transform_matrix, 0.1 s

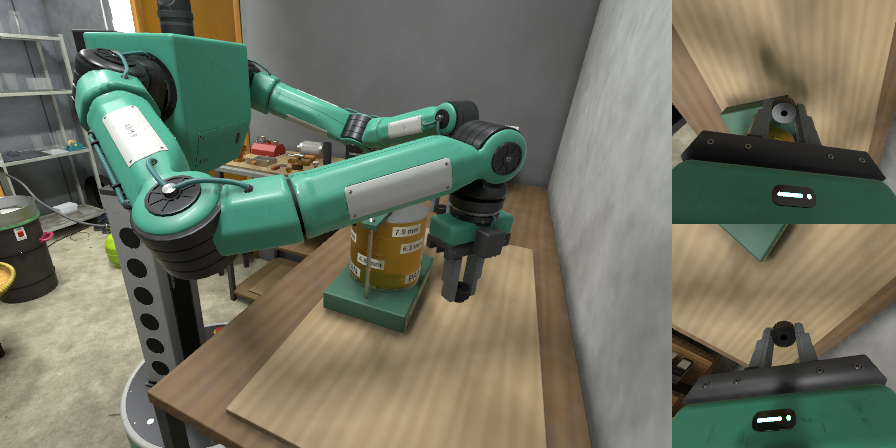R 703 -338 166, 1 0 -100, 80 60 1, 29. L 696 -3 166, 1 0 -100, 81 -59 0, 31. Base. Camera 610 -815 467, -19 89 -41, 98 22 3
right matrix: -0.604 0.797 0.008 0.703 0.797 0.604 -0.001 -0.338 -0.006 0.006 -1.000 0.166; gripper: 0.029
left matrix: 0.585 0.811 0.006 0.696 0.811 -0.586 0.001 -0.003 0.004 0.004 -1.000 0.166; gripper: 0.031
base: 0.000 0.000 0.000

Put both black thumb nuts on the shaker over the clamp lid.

right matrix: -0.863 0.505 -0.005 0.670 0.505 0.863 0.004 -0.315 0.007 0.001 -1.000 0.203; gripper: 0.019
left matrix: 0.428 0.904 0.005 0.685 0.904 -0.428 0.003 -0.012 0.005 0.003 -1.000 0.214; gripper: 0.000
